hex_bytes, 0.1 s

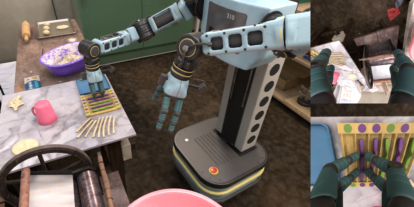R -269 630 896, 0 100 0, 40 0 -92, 9, tips 19 -13 131, 19 12 131, -19 13 131, -19 -13 131. L 19 458 556, -34 94 -3, 10 0 -100, 112, tips 19 66 131, 19 -66 131, -19 -66 131, -19 66 131. Base. Camera 1259, 0 61 79, 100 1 0

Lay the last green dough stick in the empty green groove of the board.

8057FB7AF800800800E9E800800800800800800800800800800800800800800800800800800000800800800800800800800800800800800800800800800
